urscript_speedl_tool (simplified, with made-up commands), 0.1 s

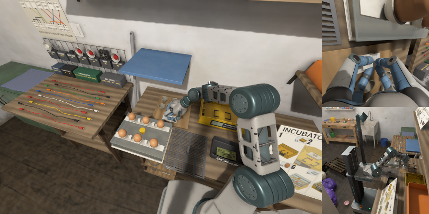R 48 651 514, -52 84 15, -38 -38 84, 14, tips 0 -20 158, 13 0 158, 0 12 158, -21 0 158. Base. Head 18 48. Camera 1548, 0 74 67, 100 0 0

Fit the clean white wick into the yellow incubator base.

speedl(in_tool([0.000, 0.000, 0.000, 0.00, 0.00, 0.00]), a=5)
rq_move(255)
set_thumb([0.000, 0.000, 0.000])
set_index([-0.014, 0.000, 0.000])
set_middle([0.000, -0.024, 0.001])
set_ring([0.000, 0.000, 0.000])
set_base([0.000, 0.000, 0.00])
set_head([0.00, 0.00])
